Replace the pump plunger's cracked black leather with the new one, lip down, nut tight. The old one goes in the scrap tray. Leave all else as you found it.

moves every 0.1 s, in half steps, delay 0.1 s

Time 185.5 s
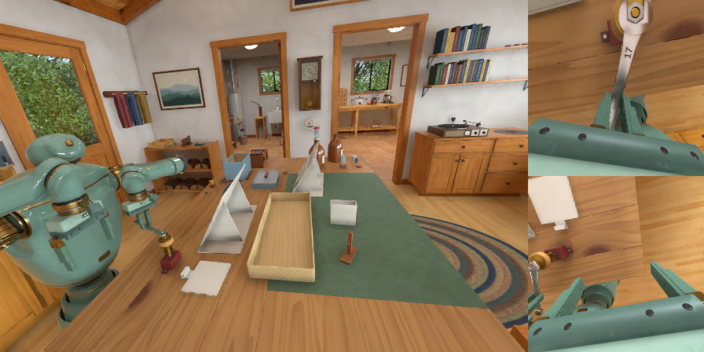C521 R379597369501600501486501401110e321560330 L371628446498600499440498420016e387584516

L537498533502538494500e498522527
L539498532500538494500
L540498530500538494500
L543498527500538494500
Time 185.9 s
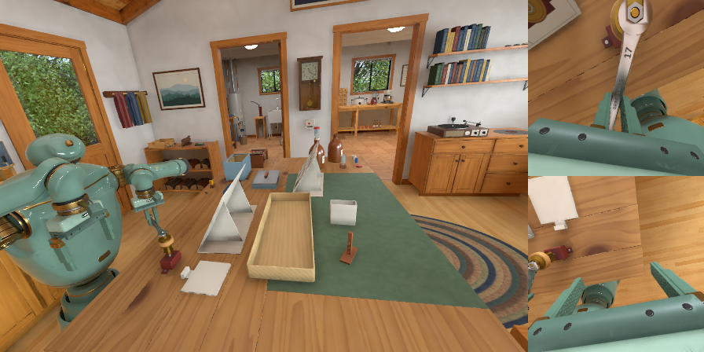C521 R379597369500600501485501401110e321560330 L376628452498600499420498440016e387589522

L546498526500538494500
L548498525500540494500
L550498521500540494500e498522512
L551498519500538494500e497518507
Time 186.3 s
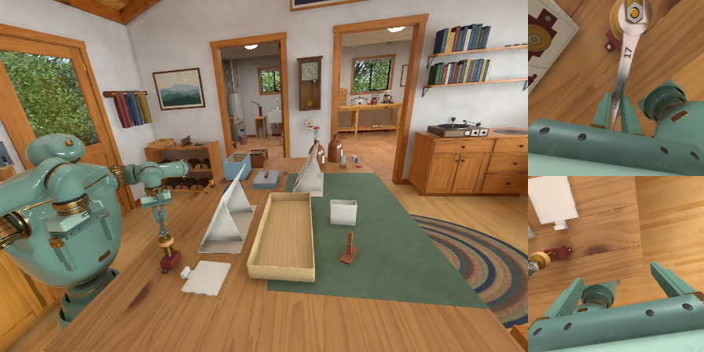C521 R379597369500600500485501401110e321560330 L383627456497600499407497464017e386593525

L552498515501538492500e497506507
L553498511501540492500e499498508
L554498510501540492500e500496504
L555498506501540492500e501504498
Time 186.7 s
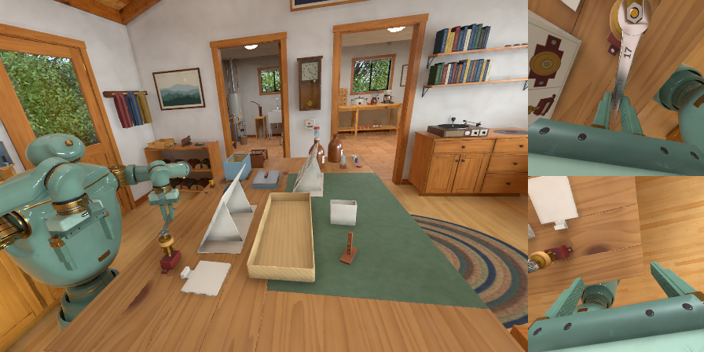C521 R379597369500600500485500401110e321560330 L390627458497600500400497490017e386594527

L556498504501540492500e500504494
L556498500499540491500e501502492
L556498498499542491500e502506488
L558498494499542491500e503504486
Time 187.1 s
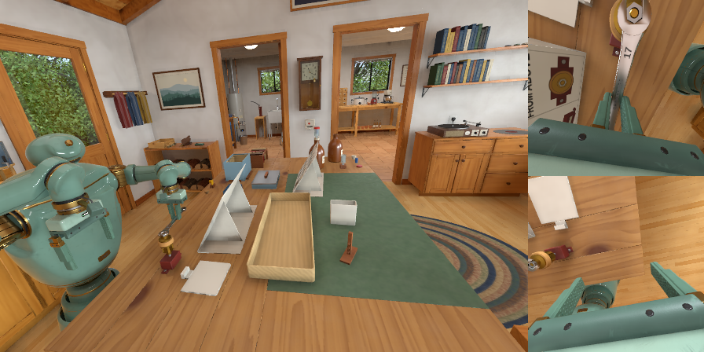C521 R379597369501600500486500401110e321560330 L398627458497600500402497518017e386594525

L555498491499540491500e504504482
L551498489499536491500e503510480
L547498488498534493500e503508482
L541498488498528493500e501502485
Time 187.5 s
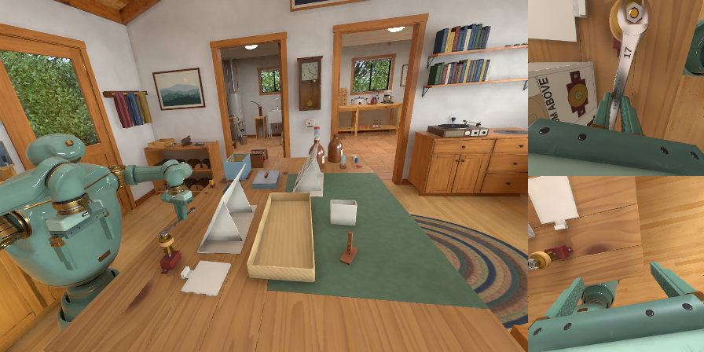C521 R379597369501600500486500401110e321560330 L405627456497600501409497541017e387594521

L534498489497522490500e502502490
R505502498 L529498492
hold
hold
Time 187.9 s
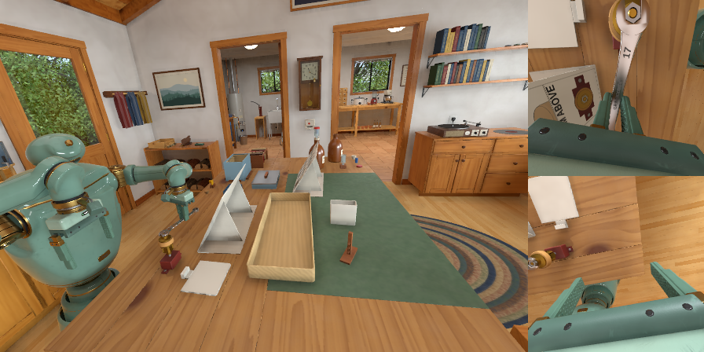C521 R378597370501600500486500401110e321560330 L406627456497600501411497545017e387594520

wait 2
R510506495
R513506494
R514508492
hold
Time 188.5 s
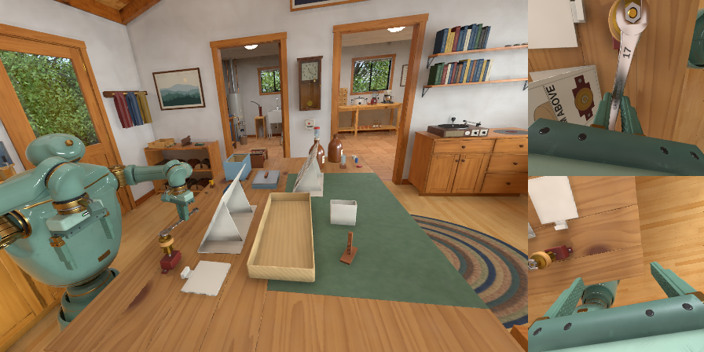C521 R379597369501600500485500401110e322561330 L406627456497600501411497546017e387594520

R510506495
hold
hold
L526498493
L520498497498502493500
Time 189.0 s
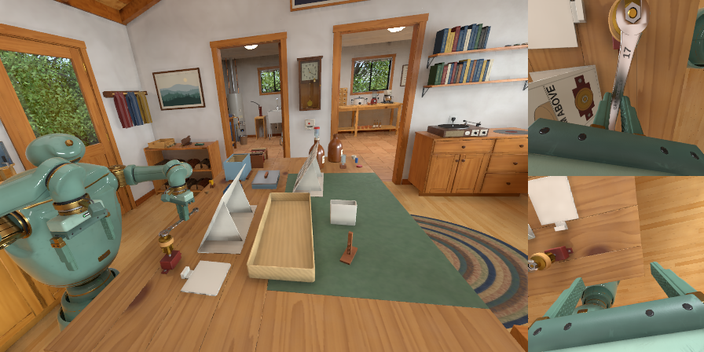C521 R380597369501600500485500401110e322561330 L406627456497600501411497546017e387593520

L512498502498492493500
L505498504498486493500
L498498506498484493500
L499498508500486496500
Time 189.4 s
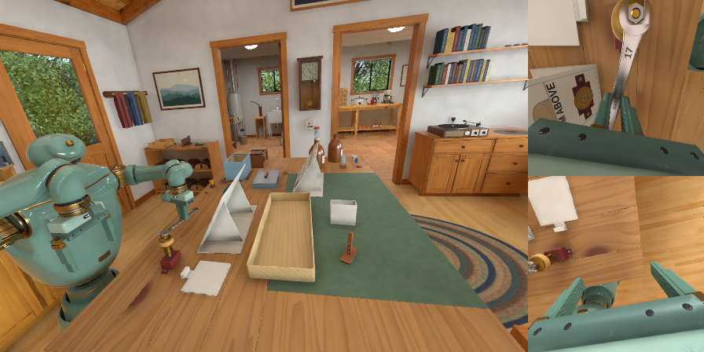C521 R381598368500600500485500401110e322561330 L406627456499600500409499541016e387593523

L502498511
L505498515
L506498519
L506496524
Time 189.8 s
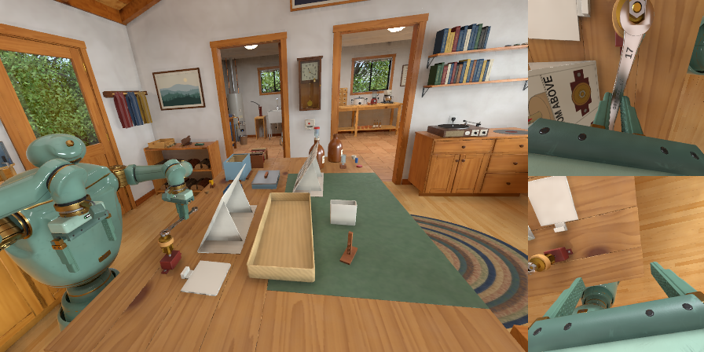C521 R381598368500600500485500401110e322561330 L405627458499600500408499538016e386592526

L505488526
L505464521
L499444521
L494450545
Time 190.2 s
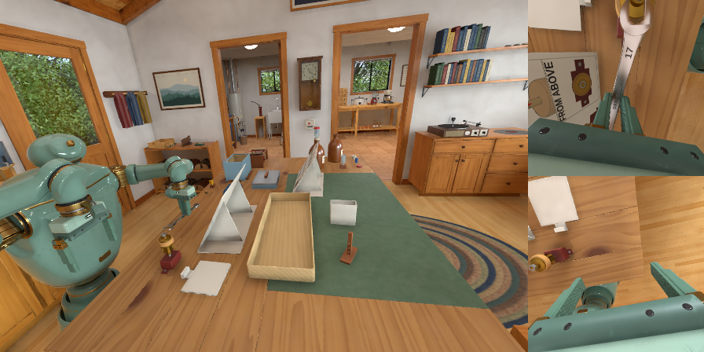C521 R381598369500600500485500401110e322561330 L406622464500600500407500536016e385587530

L490468577
L488480600500500500500
L486482612
L485484614e445486590
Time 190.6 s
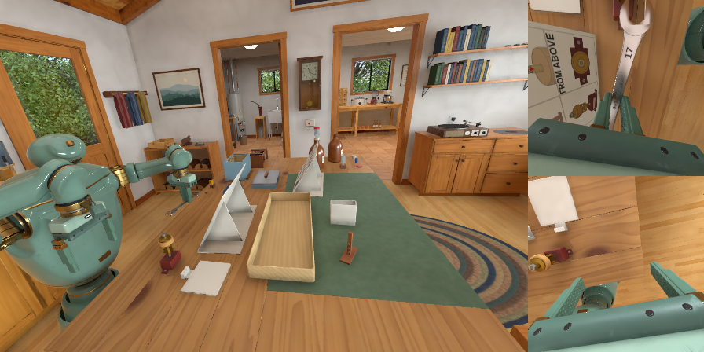C521 R381598369500600500485500401110e322561330 L405616481501600499407501536016e378584548

L485484614502500501500e435480589
L486484617
L486484617
L485486614e429498565
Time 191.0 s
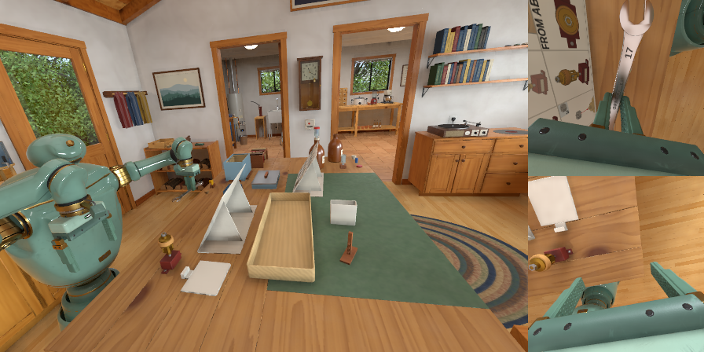C521 R381598368500600501485501401110e322561330 L402612507501600499407501536016e363582566

L487486608e433498554
L489486592e444496541
L490488571e457498529
L493494540e477500515
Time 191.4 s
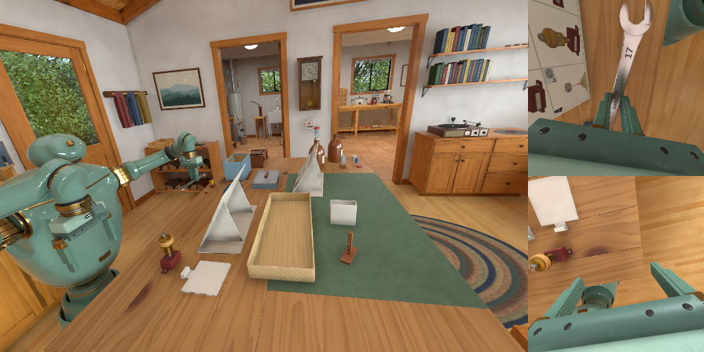C521 R381598369500600500485500401110e322561330 L400609528500600499407501536016e350581576

hold
hold
L500498500
hold
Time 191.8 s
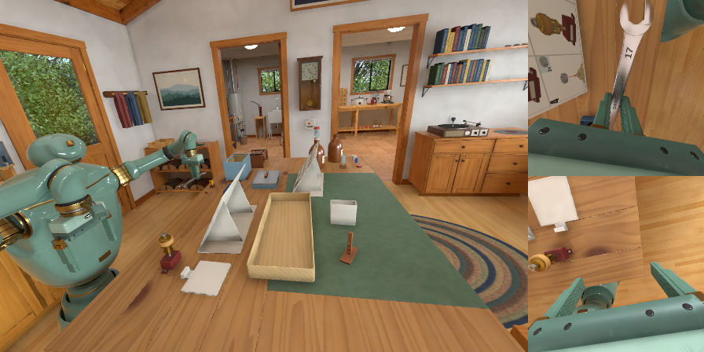C521 R381598368500600500485500401110e322561330 L400609531500600500407500536016e350581576

B501497500
B502491501
B503485502
B504480502
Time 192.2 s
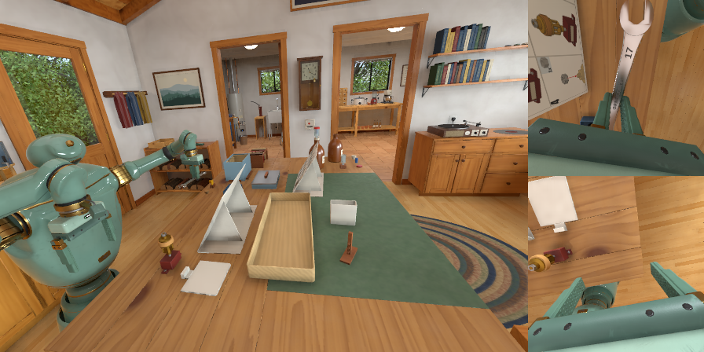C521 R381598366500600500486500401110e322561326 L400609529500600499407500536016e349581573

B505474502
B507468503
B508463504
B509458504
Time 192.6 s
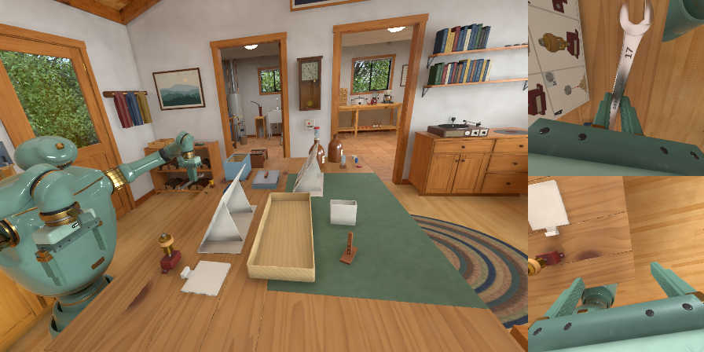C521 R382598354500600500486500401110e324561313 L399609518500600499406500535016e348581560

B510453504
B510449505
B511445505
B513441505
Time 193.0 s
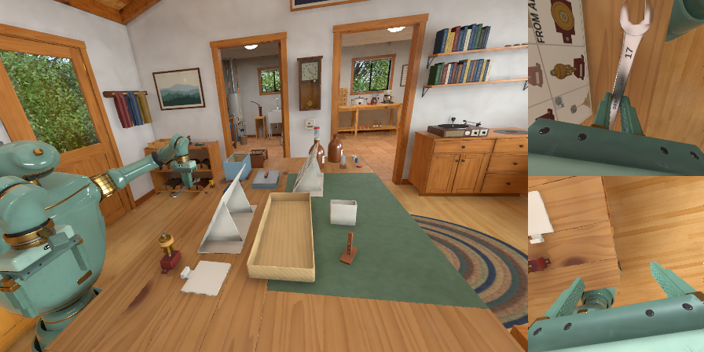C521 R383598334500600500488500401110e326561290 L398609497500600500406500534016e347581538

B513438506
B513436506
B514433506
B515431507
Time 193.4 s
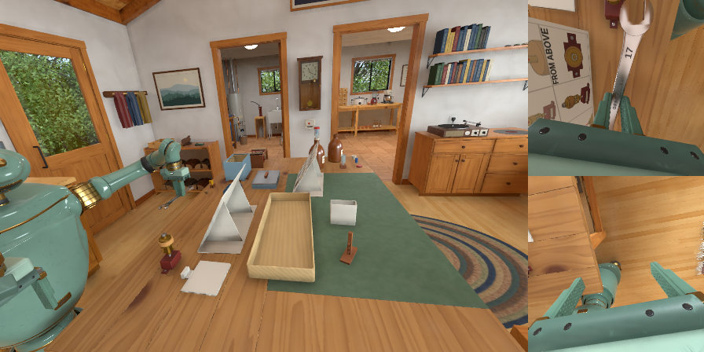C521 R385598307500600500490500401110e329561262 L397609471500600500405500532016e345581510

B515431507
B515430506
B515430506
B515430507
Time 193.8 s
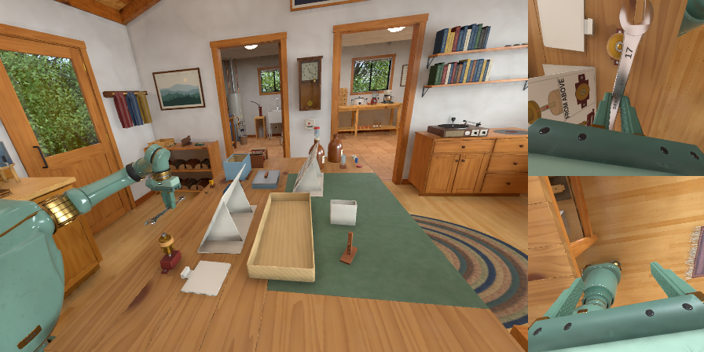C521 R389598278500600500492500400110e333561232 L397609442500600500405500530016e345581479

B514431507
B514433506
B514435506
B513437506
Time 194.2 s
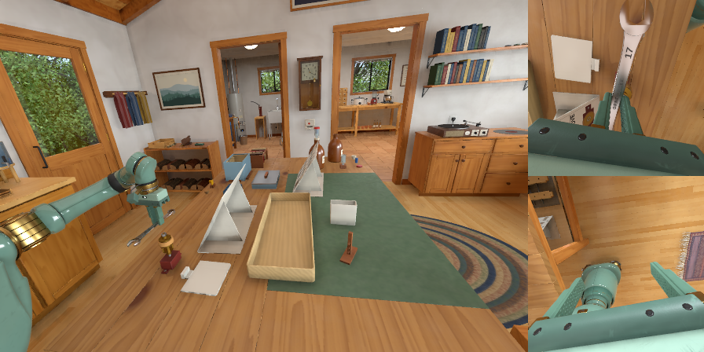C521 R392598249500600500494500400110e338561202 L398609413500600500404500528016e344581450

B513440505
B512443505
B511447505
B510452505
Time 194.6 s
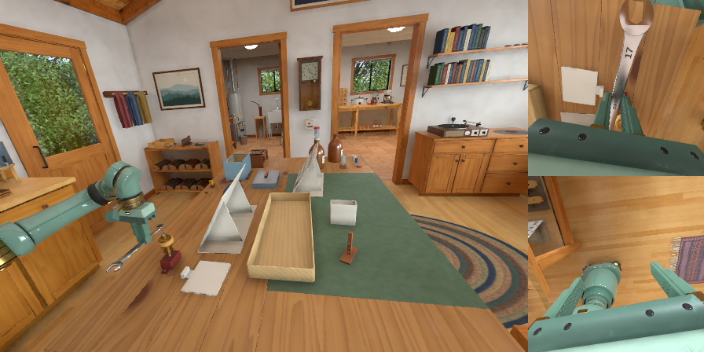C521 R396598224500600501495501400110e342561177 L399609388500600500404500527016e345581425

B509456504
B508461504
B507466503
B506471502
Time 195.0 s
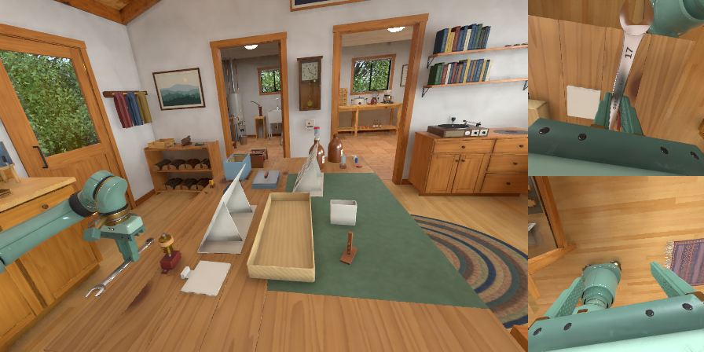C521 R399598206500600501497501400110e345561160 L399609370500600500403500525016e345581408

B505477502
B504483502
B502490501
B501496501
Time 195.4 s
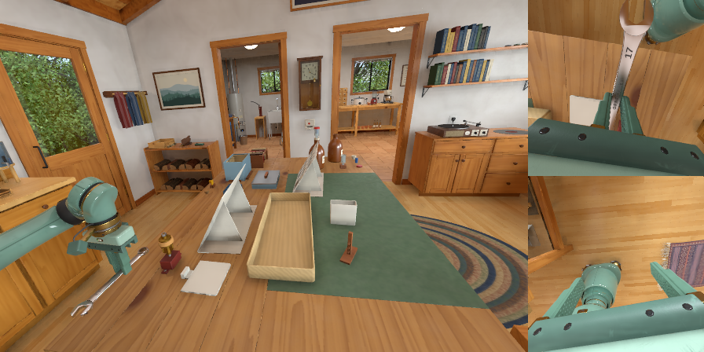C521 R401598198500600501497501400110e347561152 L400609362500600500403500525016e345581400

hold
hold
hold
hold
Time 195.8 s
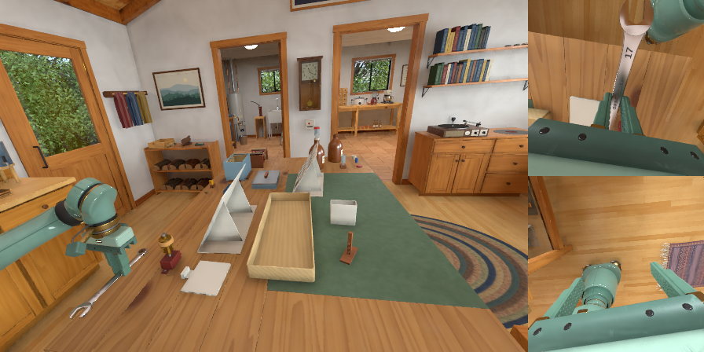C521 R401598198500600500497500400110e347561152 L400609362500600500403500525016e345581400

hold
B501500500
hold
B502500500
